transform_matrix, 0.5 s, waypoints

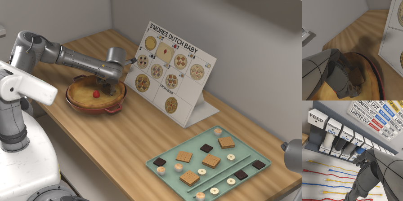R 713 -409 237, 0 0 -100, 97 -26 0, 104, tips 9 -10 133, 25 112 135, 7 113 135, -11 113 131. L 579 664 32, 0 0 -100, 14 -99 0, 32, tips 13 -16 134, 16 -82 135, 7 -48 70, -11 -45 62. Base. Camera -81 -942 1163, 39 72 -57, 87 -48 -1
right matrix: 0.257 0.966 -0.003 0.713 0.966 -0.257 0.002 -0.409 0.001 -0.004 -1.000 0.237; gripper: 0.104; thumb: 0.009 -0.010 0.133; index: 0.025 0.112 0.135; middle: 0.007 0.113 0.135; ring: -0.011 0.113 0.131
left matrix: 0.991 0.135 0.002 0.579 0.135 -0.991 0.000 0.664 0.002 0.001 -1.000 0.032; gripper: 0.032; thumb: 0.013 -0.016 0.134; index: 0.016 -0.082 0.135; middle: 0.007 -0.048 0.070; ring: -0.011 -0.045 0.062
base: 0.000 0.000 0.000

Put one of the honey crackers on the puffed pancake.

right matrix: 0.257 0.966 -0.003 0.714 0.966 -0.257 0.003 -0.409 0.002 -0.004 -1.000 0.237
left matrix: 0.991 0.135 0.002 0.579 0.135 -0.991 -0.001 0.662 0.002 0.001 -1.000 0.032; gripper: 0.035; thumb: 0.013 -0.015 0.134; index: 0.016 -0.085 0.135; ring: -0.011 -0.044 0.062
